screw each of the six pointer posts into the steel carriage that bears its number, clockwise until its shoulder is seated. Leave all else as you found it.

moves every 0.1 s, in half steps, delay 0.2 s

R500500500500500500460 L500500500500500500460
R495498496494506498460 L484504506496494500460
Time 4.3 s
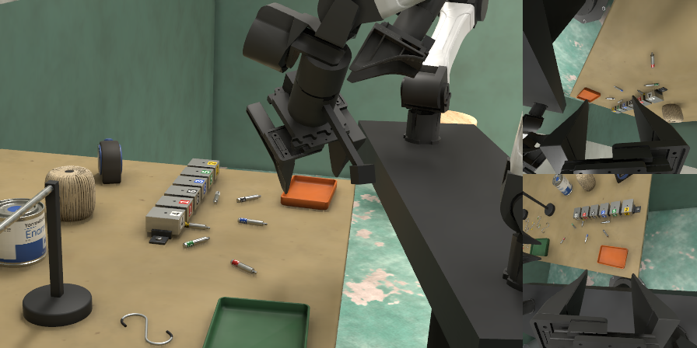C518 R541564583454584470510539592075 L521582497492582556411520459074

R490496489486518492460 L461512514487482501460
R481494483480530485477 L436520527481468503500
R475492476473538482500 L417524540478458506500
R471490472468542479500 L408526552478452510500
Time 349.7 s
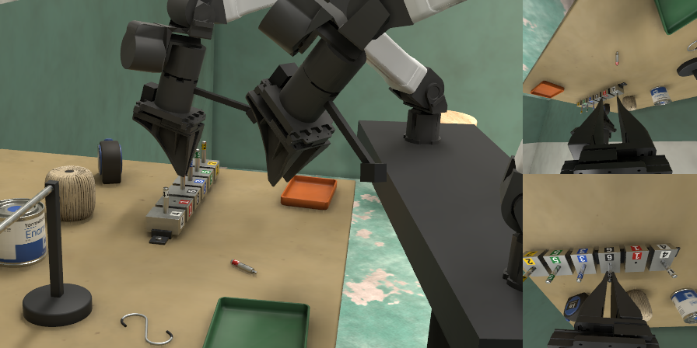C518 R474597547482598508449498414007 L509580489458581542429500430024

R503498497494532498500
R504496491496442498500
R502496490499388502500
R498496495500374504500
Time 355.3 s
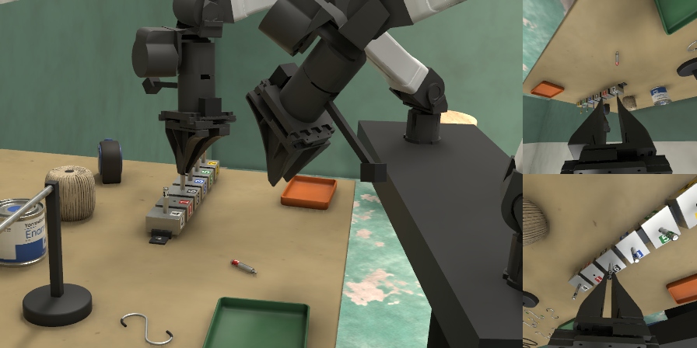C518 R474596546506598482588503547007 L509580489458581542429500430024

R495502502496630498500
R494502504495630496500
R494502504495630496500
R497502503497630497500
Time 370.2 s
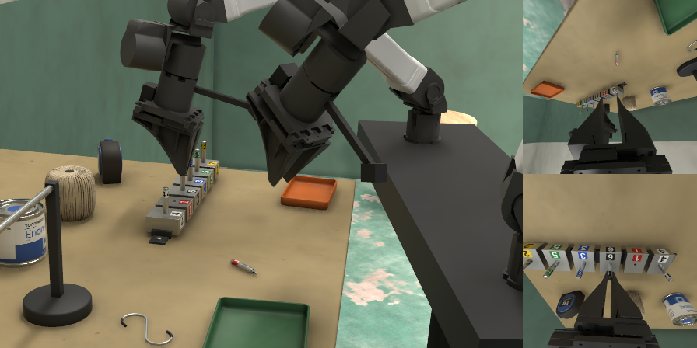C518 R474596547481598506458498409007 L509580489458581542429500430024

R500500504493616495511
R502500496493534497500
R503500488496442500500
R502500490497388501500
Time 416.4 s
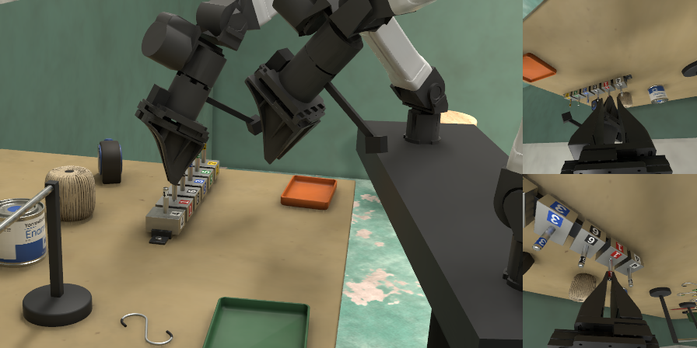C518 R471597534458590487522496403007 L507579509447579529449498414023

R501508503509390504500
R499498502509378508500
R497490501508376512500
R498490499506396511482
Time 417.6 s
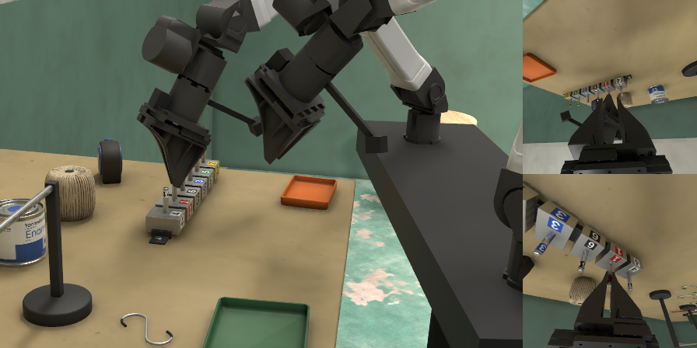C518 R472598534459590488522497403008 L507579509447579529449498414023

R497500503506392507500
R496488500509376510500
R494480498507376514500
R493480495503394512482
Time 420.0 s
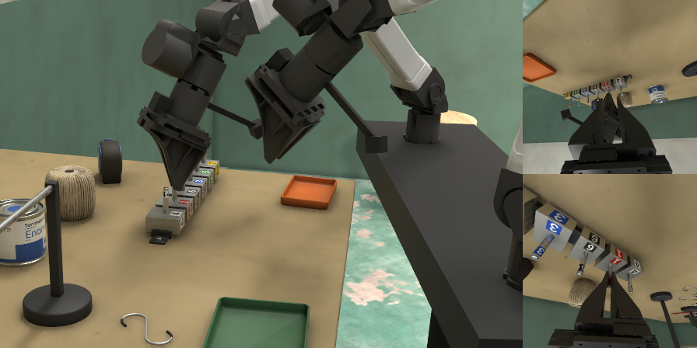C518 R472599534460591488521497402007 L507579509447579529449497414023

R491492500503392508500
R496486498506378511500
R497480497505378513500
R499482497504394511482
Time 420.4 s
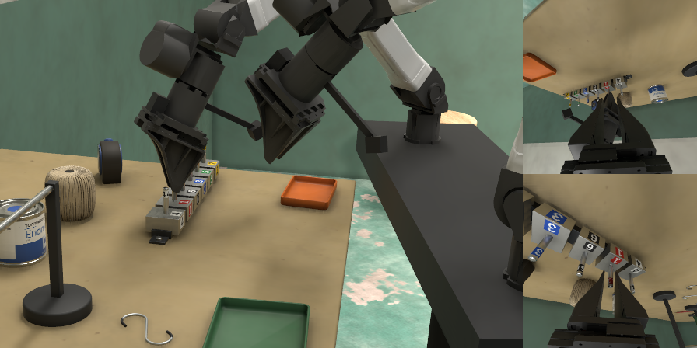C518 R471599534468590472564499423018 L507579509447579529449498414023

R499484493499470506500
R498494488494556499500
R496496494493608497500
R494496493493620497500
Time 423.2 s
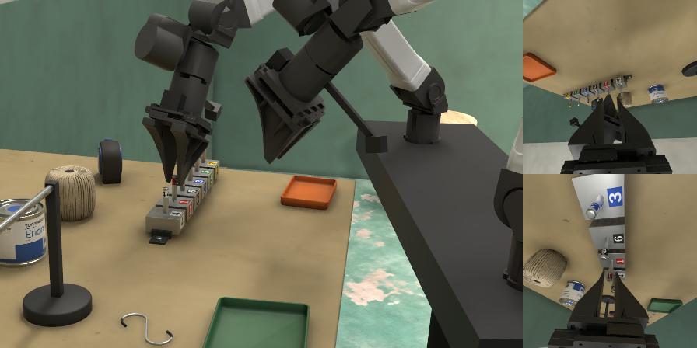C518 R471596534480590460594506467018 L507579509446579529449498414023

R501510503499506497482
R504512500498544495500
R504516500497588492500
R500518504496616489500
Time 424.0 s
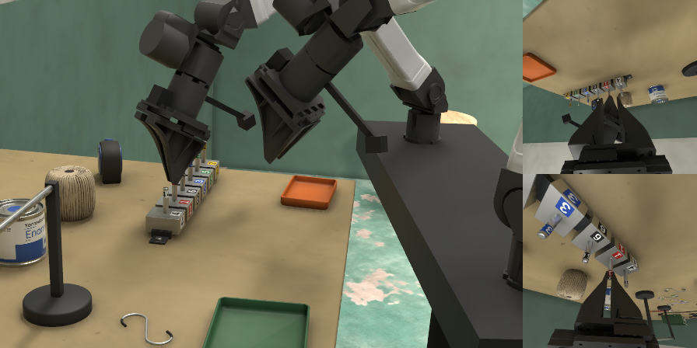C518 R471596533459590483531496405007 L507578509446579529449498414023

R498512504503444499500
R499510502507392505500
R501502503509378508500
R499492502508374512500
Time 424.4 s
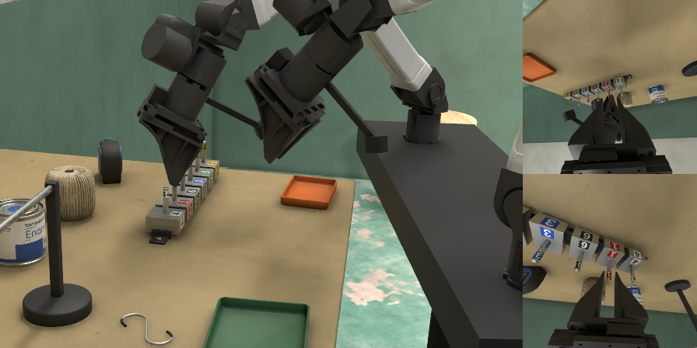C518 R471598534463590478546497411018 L507578509446579529449498414023

R500488500506394511482
R500492496500474504500
R499500493494558498500
R497504497492608494500
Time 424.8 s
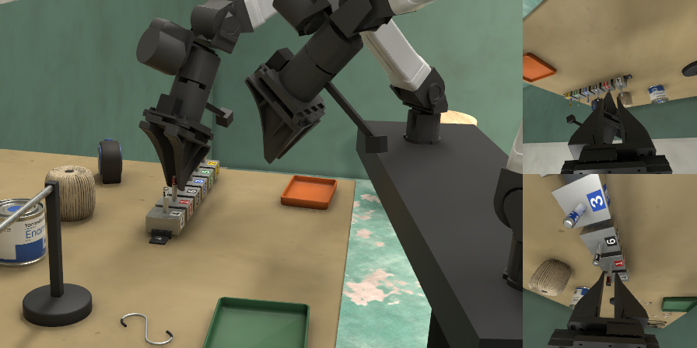C518 R472598534478590463589503455008 L507578509446579529449498414023

R498502495492620494500
R495498496492622494500
R493496497491610496511
R491498500494532499500
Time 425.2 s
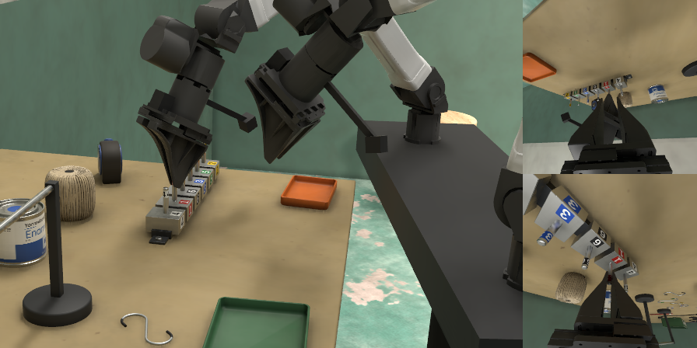C518 R472598534462590480541497409007 L507578509446579529449498414023

R492500503499446502500
R496500500506392507500
R496490498508378512500
R496484498507374514500
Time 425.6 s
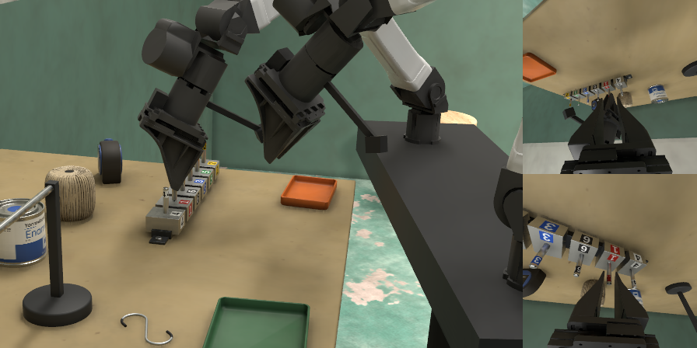C518 R471599534462591481536496407018 L507578509446579529449498414023

R498482499504394511482
R500486496500470504500
R499498493496558498500
R497502497492608494500
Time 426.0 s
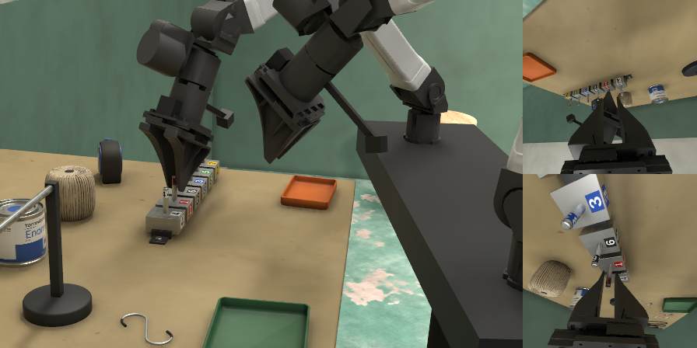C518 R472598534478590463589503455008 L507578509446579529449498414023

R497500497491624496500
R495496496491626496500
R493494497491608496511
R491496500494530499500
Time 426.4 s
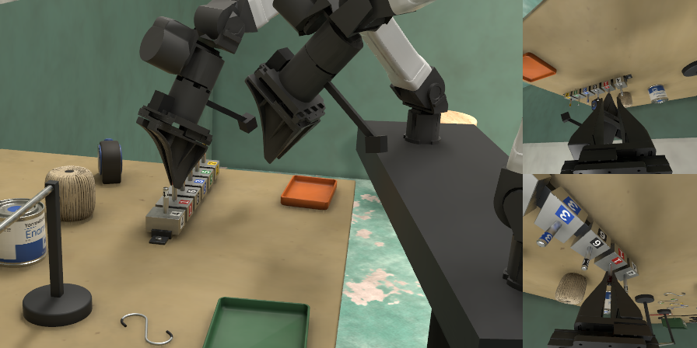C518 R472598534460590484531497405007 L507578509446579529449498414023

R493500501500442504500
R495498502506392507500
R497488501507378509500
R496482498505376513500
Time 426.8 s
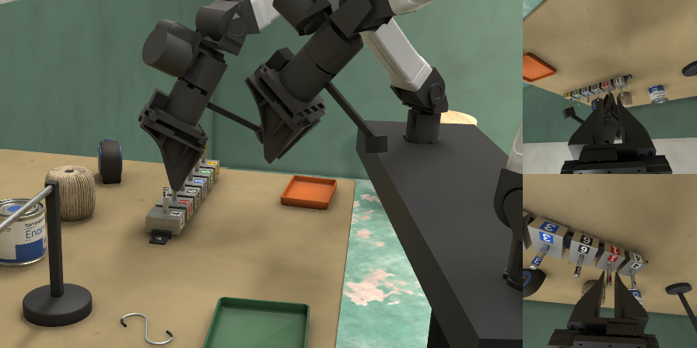C518 R471600534462590481537496407018 L507578509446579529449498414023

R496480498505392513482
R496484494499470506500
R498494490494558499500
R496498494492610494500
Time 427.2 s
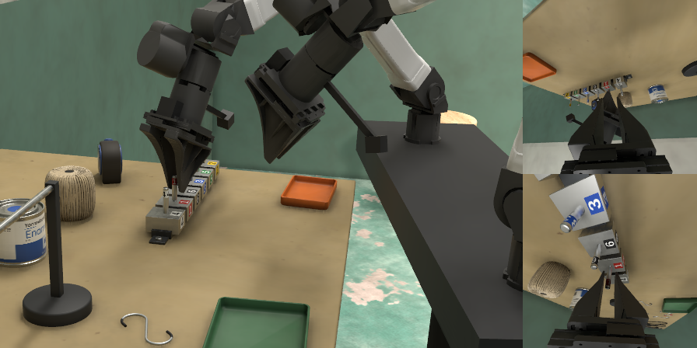C518 R472599534478590463590504457008 L507578509446579529449498414023

R496498494492622494500
R493494495491622496500
R491490496490608498511
R489492500494532499500
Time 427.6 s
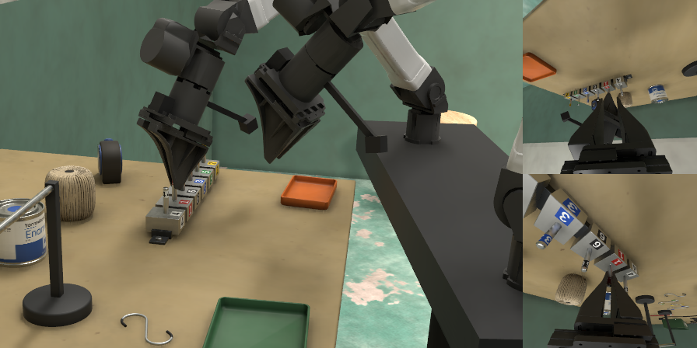C518 R472599534461591484532497405007 L507578509446579529449498414023

R492494499498444504500
R492494499503392508500
R496488498506378511500
R496482498506376511500
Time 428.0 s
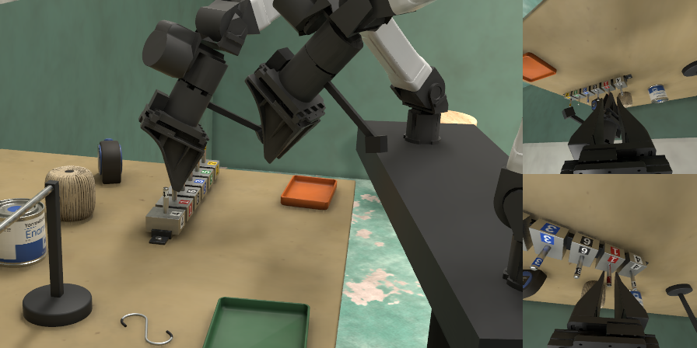C518 R471599534462590481537497407018 L507578509446579529449498414023

R499482497506392511482
R498488495499470506500
R501502492494558498500
R500504496492608494500
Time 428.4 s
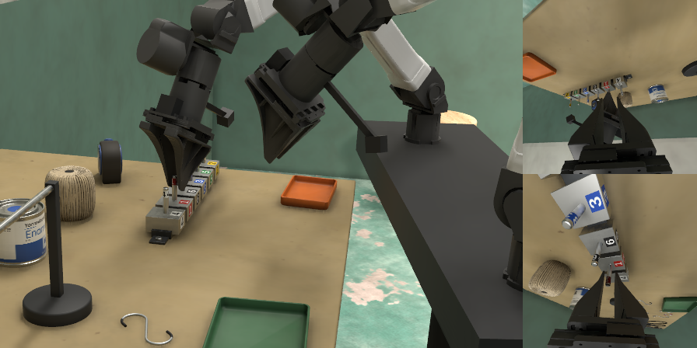C518 R472598534478590463589503455008 L507578509446579529449498414023

R497504497492620494500
R495500496492624494500
R493496497491608496511
R493498501494532498500
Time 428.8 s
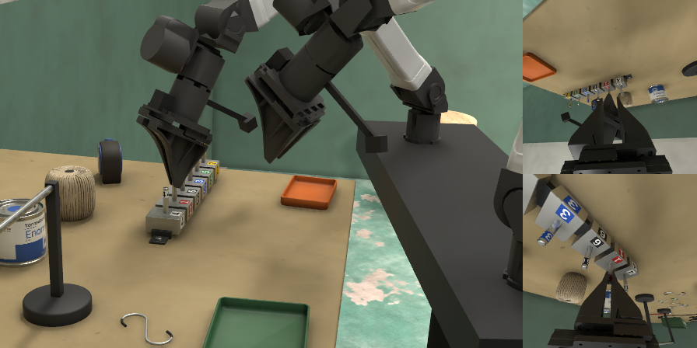C518 R472598534462590480541497409007 L507578509446579529449498414023

R494502504499444502500
R496502500506390507500
R498494499509376510500
R496484498507376514500
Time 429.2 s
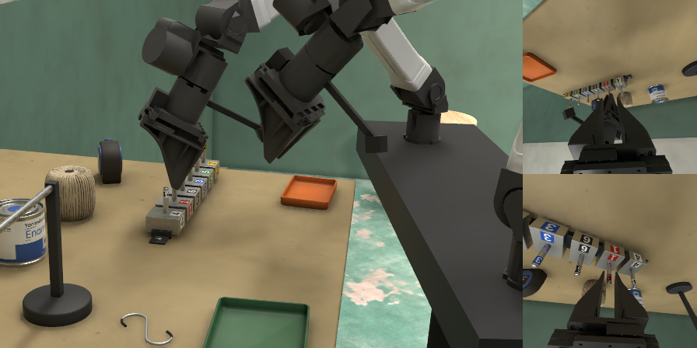C518 R471599534462590481537496407018 L507578509446579529449498414023

R496482498503394512482
R495486496499472506500
R498494490494558498500
R495496496492610494500
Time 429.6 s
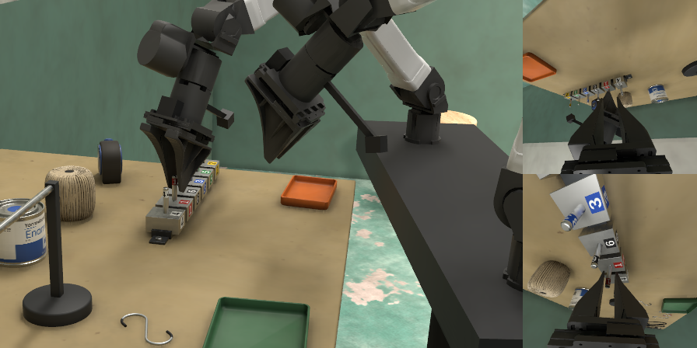C518 R472599534479590463590504458008 L507578509446579529449498414023

R495496496491622496500
R493492495491624496500
R491488496490608498511
R488490502494530499500
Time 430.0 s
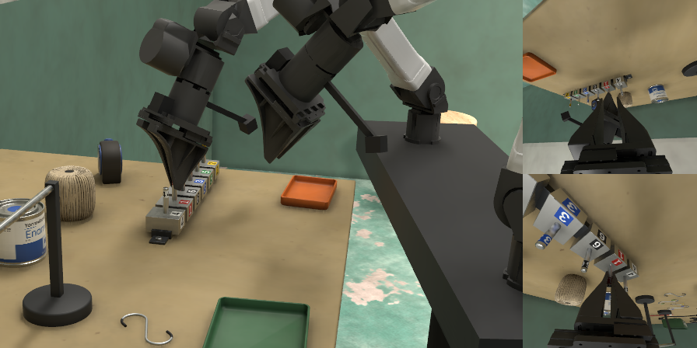C518 R472599534461591484531497405007 L507578509446579529449498414023

R490494502498444504500
R491492500501394507500
R492488499502380510500
R494484498506378511500
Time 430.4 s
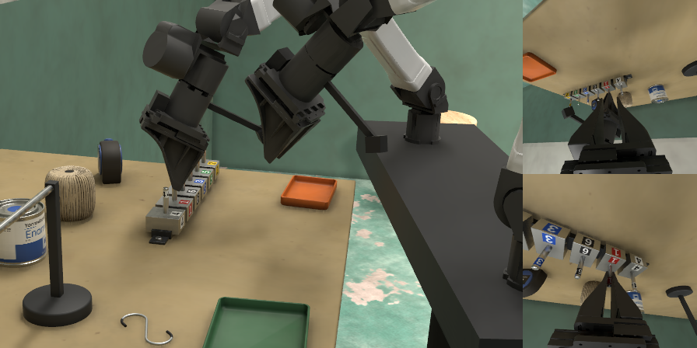C518 R472599534463591478547498412018 L507578509446579529449498414023

R497484497505386513500
R493486495500424509500
hold
R496504500500494500500
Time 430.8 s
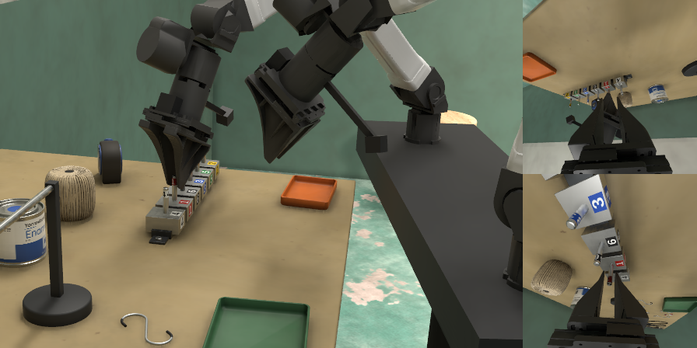C518 R471597534480590461594505465018 L507578509446579529449498414023

hold
R501512503501508498482
R502518501498546495500
R504522502496590489500
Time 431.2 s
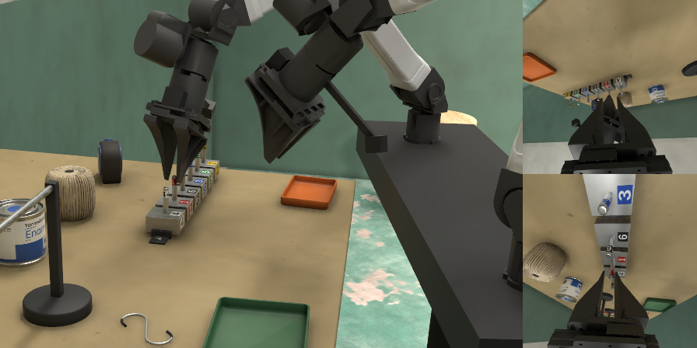C518 R471596533481589460594506468018 L507578509446579529449498414023

R500520504496616489500
R500520504495624491500
R498516504493622491500
R499512502492608492511
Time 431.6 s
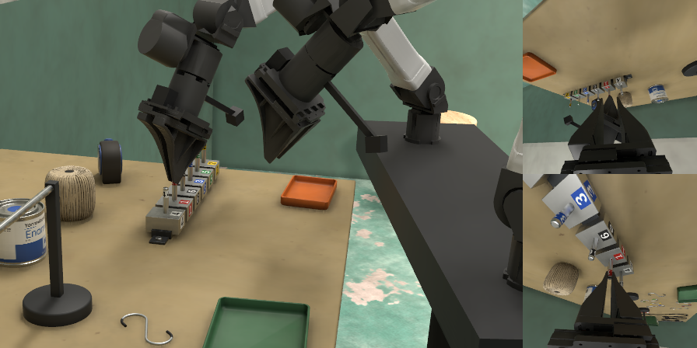C518 R471596533465589472559498419007 L507578509446579529449498414023

R498514504496532494500
R496516509504444500500
R498512504508392506500
R500502500509376508500
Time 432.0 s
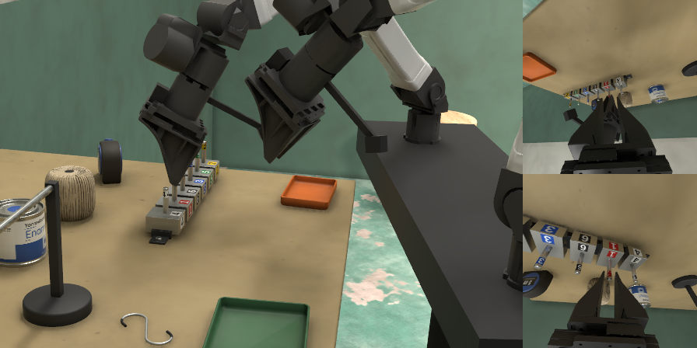C518 R471597534459590487519494402018 L507578509446579529449498414023

R498492499508378512500
R496490498506394511482
R497496497500472504500
R501504494495558496500
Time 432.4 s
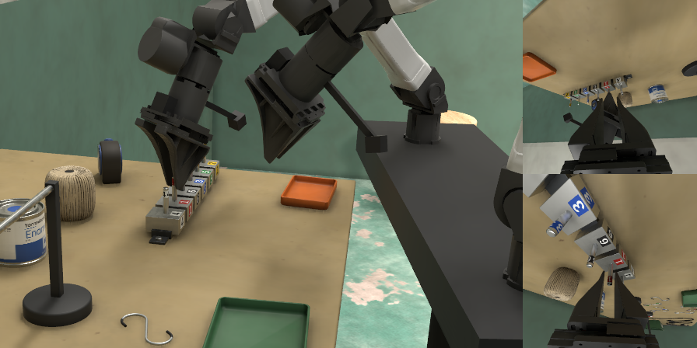C518 R472598534477590463589504454009 L507578509446579529449498414023

R496506498493608495500
R496504498493622495500
R494500498492624494500
R493496497489608495511
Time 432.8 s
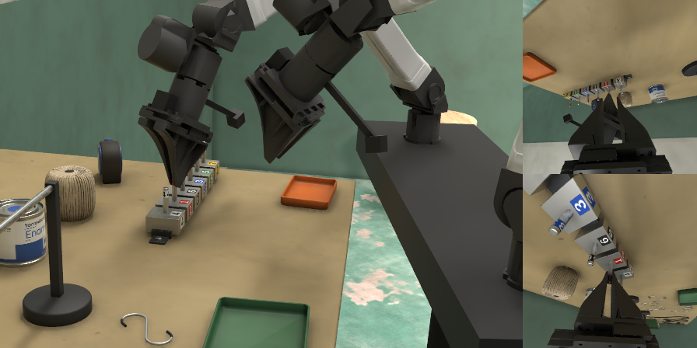C518 R472598534466590473559498419007 L507578509446579529449498414023

R491500500494530499500
R491504505501446503500
R495502502508392508500
R497494501509378510500
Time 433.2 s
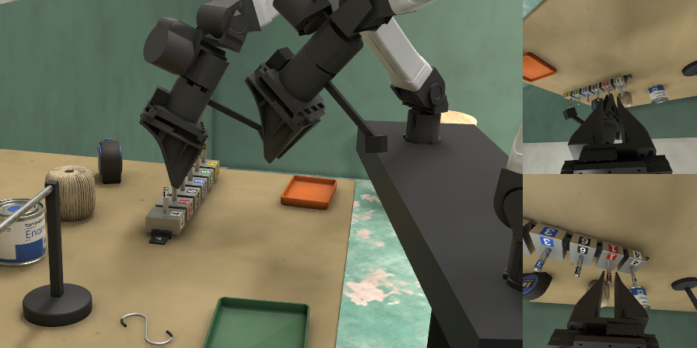C518 R471598534459590487519494402018 L507578509446579529449498414023

R498488499508376512500
R498488499506394511482
R498492495500472504500
R499502493494556498500
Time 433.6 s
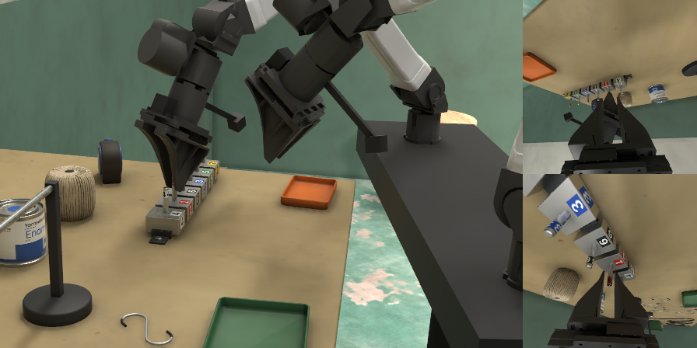C518 R472598534475590465585502447016 L507578509446579529449498414023

R497504497493608495500
R497504497493620495500
R494500498493622495500
R493496497491608496511
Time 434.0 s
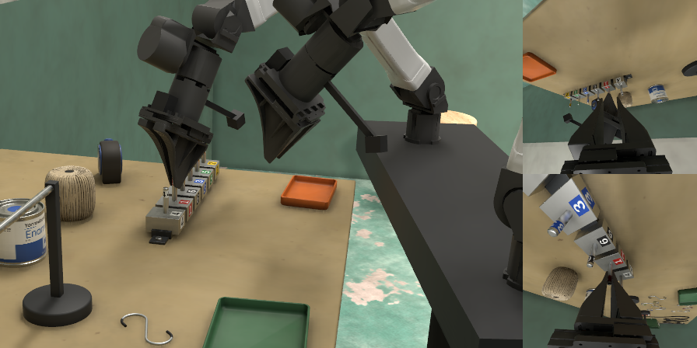C518 R472598534464590476550497414007 L507578509446579529449498414023

R492498499494530499500
R493500501499446502500
R495500502506392507500
R497492501507378509500
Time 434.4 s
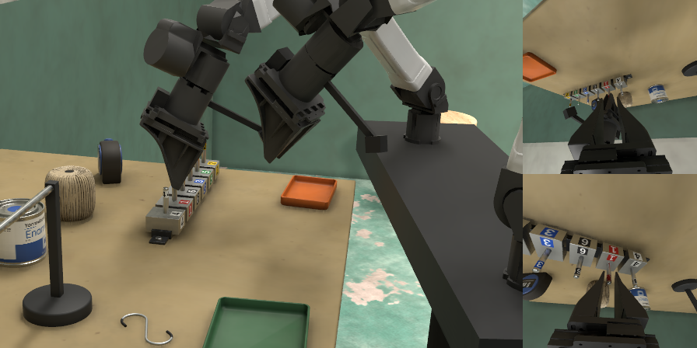C518 R471598534459590487519495402018 L507578509446579529449498414023

R497486501507378514500
R496484500505394513482
R497486497499472506500
R500492491494558498500
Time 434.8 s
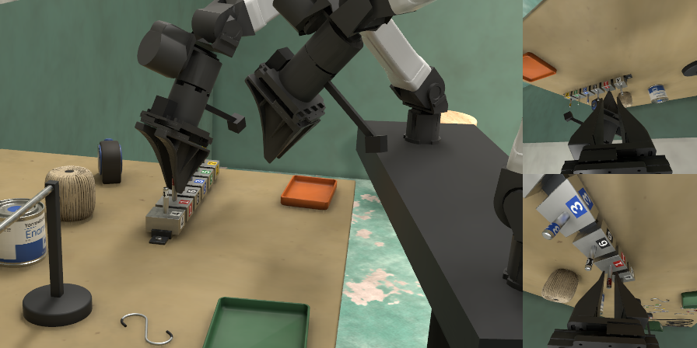C518 R472600534475590465585502447018 L507578509446579529449498414023

R495494496492608494500
R495494496491622496500
R493490495491624496500
R493486497490608498511
